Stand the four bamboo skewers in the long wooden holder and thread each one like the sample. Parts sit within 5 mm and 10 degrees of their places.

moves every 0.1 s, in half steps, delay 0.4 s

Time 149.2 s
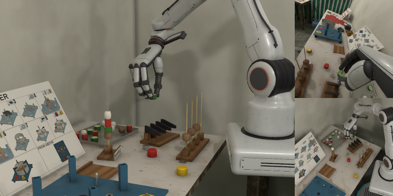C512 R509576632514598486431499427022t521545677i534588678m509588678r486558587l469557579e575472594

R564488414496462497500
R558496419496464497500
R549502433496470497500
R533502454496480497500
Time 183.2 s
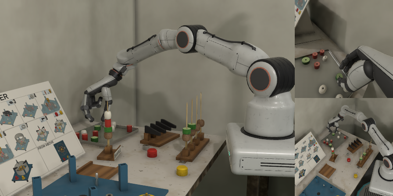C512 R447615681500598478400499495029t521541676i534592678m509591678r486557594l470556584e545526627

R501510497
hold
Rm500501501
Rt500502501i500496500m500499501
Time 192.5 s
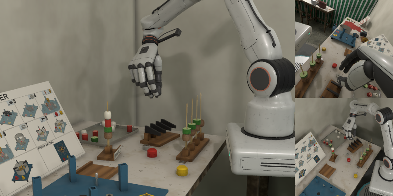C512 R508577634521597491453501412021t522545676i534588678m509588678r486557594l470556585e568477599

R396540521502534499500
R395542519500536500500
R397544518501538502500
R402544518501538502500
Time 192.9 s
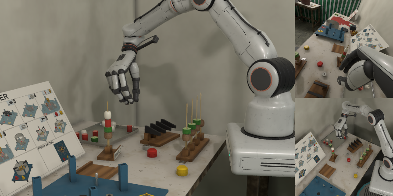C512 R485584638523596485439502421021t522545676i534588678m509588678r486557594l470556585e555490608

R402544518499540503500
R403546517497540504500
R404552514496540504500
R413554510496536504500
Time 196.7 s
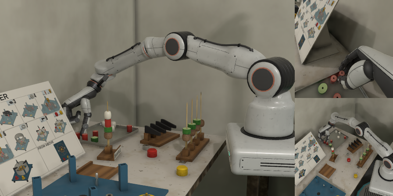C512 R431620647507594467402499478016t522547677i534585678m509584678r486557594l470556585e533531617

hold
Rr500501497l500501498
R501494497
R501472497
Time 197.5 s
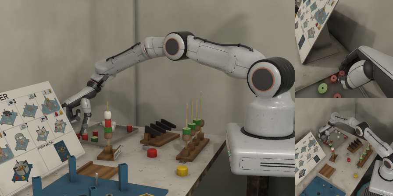C512 R431620647507594467402500478016t521548677i534585678m509584678r486558586l469557579e534531617

R580440460500480500500
R585446455500478500500
R585446455500476500500
R585446455499476498500
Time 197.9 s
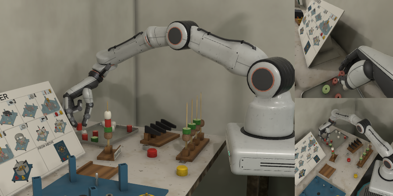C512 R435607645508594467403499475016t521548677i534585678m509584678r486558586l469557579e537519615

R587446454499478498500
R587446454499478498500
R588446456499478498500
R586448457499478498500
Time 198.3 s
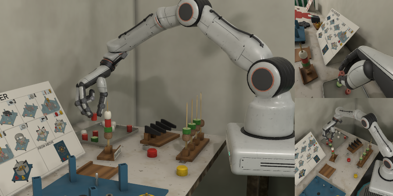C512 R452596636511595470408498461016t521548677i534585678m509584678r486558586l469557579e546499610

R588448456499476498500
R587450454498476496500
R588454453498476496500
R592460452499476498500
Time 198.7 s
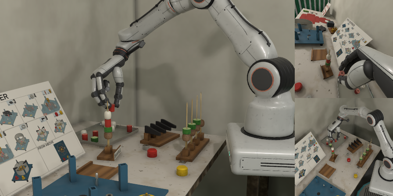C512 R471584627515595473415498447016t521548677i534585678m509584678r486558586l469557579e556485602

R595464452499474498500
R597468452499474498500
R595476452499474498500
R597482452498472496500
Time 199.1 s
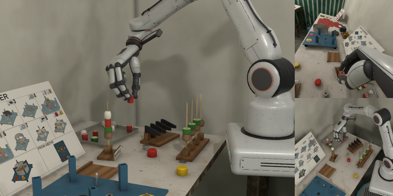C512 R489574618519595477425499433016t521548677i534585678m509584678r486558586l469557579e567475593

R598486451498472496500
R595492452499474498500
R590498452499474498500
R572502461499478498500
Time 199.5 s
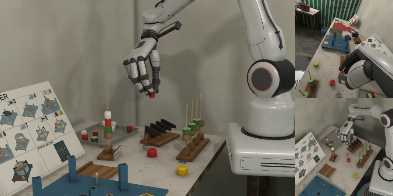C512 R509568607522596482439499421016t521548677i534585678m509584678r486558586l469557579e579467582

R548502476498486496500
R526502489498492496500
hold
R502500499
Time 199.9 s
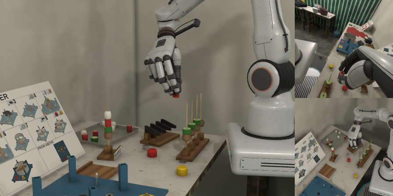C512 R530566597525596488456500410016t521548677i534585678m509584678r486558586l469557579e590463571

hold
R500500500
R500508500
R503516501
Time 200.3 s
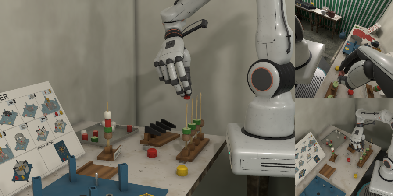C512 R537567594527596489462500407016t521548677i534585678m509584678r486558586l469557579e593463568

R503518501
R502514499
R500508500
hold
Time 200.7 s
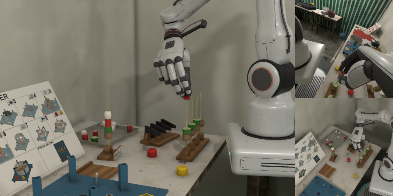C512 R536568594527596489462500407016t521548677i534585678m509584678r486558586l469557579e592463569

hold
hold
Rt501505498l501500499
hold
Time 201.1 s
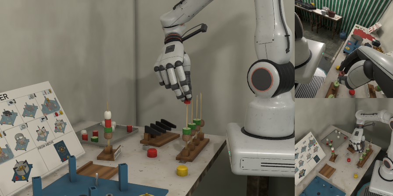C512 R537571594528595489462500407016t521548677i534585678m509584678r486558586l469557579e591463570

R500500500
hold
R500500500
hold
hold
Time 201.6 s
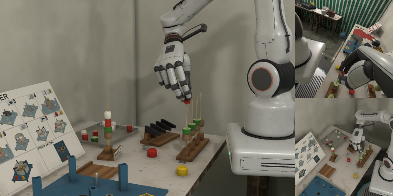C512 R537571594527596489462500407015t522548676i534585678m509584678r486558586l470557578e591463570

R500520500
R500544500
R502564499
R502574499
R502570499
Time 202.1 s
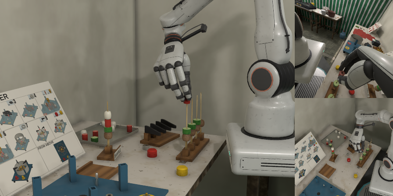C512 R536571594527596489462500407015t522548676i534585678m509584678r486558586l470557578e591463570

R502558499
R500538500
R500524500t500503500
Rt500501500i500499500m500499500
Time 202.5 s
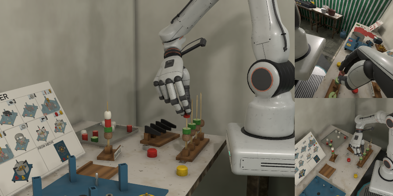C512 R537586594528595488462500407015t522548676i534585678m509584678r486558586l470557578e586464575

R502502499t500499500i500501500m500501500
Ri500502500m500502500
Rt500498500i500503500m500503500
Ri500502500m500502500
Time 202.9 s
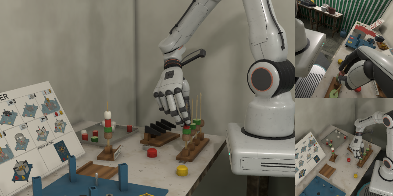C512 R537594594528595489462500407016t522548677i534585678m509584678r486558586l470557578e581466580

Rt500499500
Rm500501500r500500503l500499502
Rl500498504
Rl501498504
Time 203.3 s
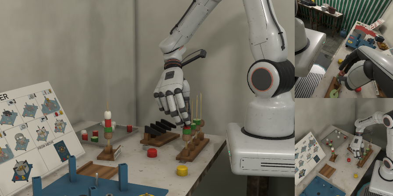C512 R537594594527596489462500407020t522546677i534587678m509587678r486558586l470557578e581466580

Rr500500503l501499503
R500494500l501500503
R500474500r499500503
R500446500t500499500r499500503l500501502
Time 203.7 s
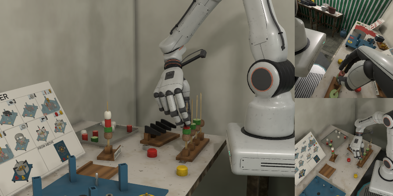C512 R537594594527596489462500407021t522546676i534588678m509588678r486558588l469555581e581466580

R500420500
R495404503r500499502
R473416518499504498500
R448442535501510497500
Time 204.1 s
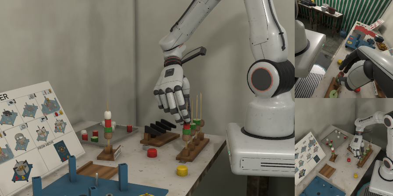C512 R536590594527596489462500407021t522546676i534588678m509588678r486558592l470555584e582465579

R423476547500512496500
R410502552500514496500
R406522554499512498500
R408530553498512501500
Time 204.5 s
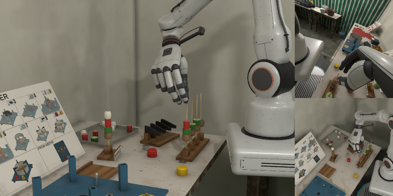C512 R533572597526596489460501408022t521545676i534588678m509588678r486557594l470556585e589463572

R409536550498512501500
R410540548501512502500
R411542545501514502500
R412542547500518500500
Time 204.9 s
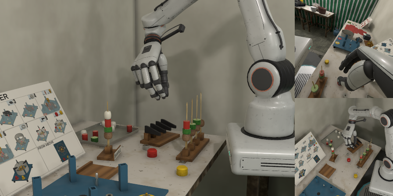C512 R514573608528595486452501412022t521545676i534588678m509588678r486557594l470556585e577468583

R410542548500522500500
R409540546503528501500
R410540543503530501500
R410542543503532501500
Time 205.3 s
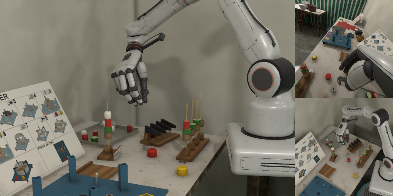C512 R494581618527594482444500417022t521545676i534588678m509588678r486557594l470556585e562478596

R409544541504532503500
R411542540504534503500
R409544541502536504500
R411548540502536504500
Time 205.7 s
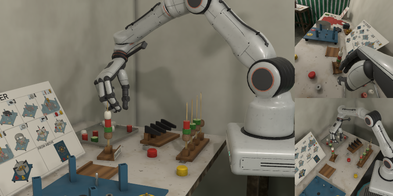C512 R474590628525594476429502430022t521545676i534588678m509588678r486557594l470556585e551491605

R416552538501534506500
R423554534501532506500
R445550525500524504500
R467542514500516504500
